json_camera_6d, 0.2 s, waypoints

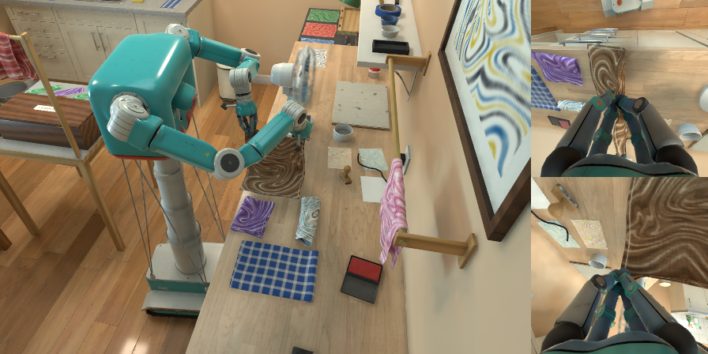R 150 -157 1455, 27 26 93, -62 -69 37, 0, tips 0 -5 125, 7 0 128, 0 7 128, -5 0 127. L -61 -184 1497, 14 83 54, -52 -40 76, 0, tips 0 2 123, 9 0 126, 0 -8 128, -8 0 125. Base. Camera 2011, -1 -73 -69
{"right": {"position": [0.150, -0.157, 1.455], "rotation": [-0.738, 0.674, 0.024, -0.620, -0.692, 0.369], "gripper": 0.000, "thumb": [0.000, -0.005, 0.125], "index": [0.007, 0.000, 0.128], "middle": [0.000, 0.007, 0.128], "ring": [-0.005, 0.000, 0.127]}, "left": {"position": [-0.061, -0.184, 1.497], "rotation": [-0.844, 0.388, -0.371, -0.517, -0.401, 0.756], "gripper": 0.000, "thumb": [0.000, 0.002, 0.123], "index": [0.009, 0.000, 0.126], "middle": [0.000, -0.008, 0.128], "ring": [-0.008, 0.000, 0.125]}, "base": [0.000, 0.000, 0.000]}

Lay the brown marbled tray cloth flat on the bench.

{"right": {"position": [0.154, -0.154, 1.478], "rotation": [-0.738, 0.675, 0.027, -0.620, -0.693, 0.368], "gripper": 0.000, "thumb": [0.000, 0.009, 0.117], "index": [-0.016, 0.000, 0.116], "middle": [0.000, -0.015, 0.117], "ring": [0.014, 0.000, 0.116]}, "left": {"position": [-0.058, -0.182, 1.520], "rotation": [-0.847, 0.358, -0.394, -0.515, -0.368, 0.774], "gripper": 0.000, "thumb": [0.000, -0.010, 0.116], "index": [-0.014, 0.000, 0.112], "middle": [0.000, 0.018, 0.113], "ring": [0.014, 0.000, 0.111]}, "base": [0.001, 0.000, 0.000]}
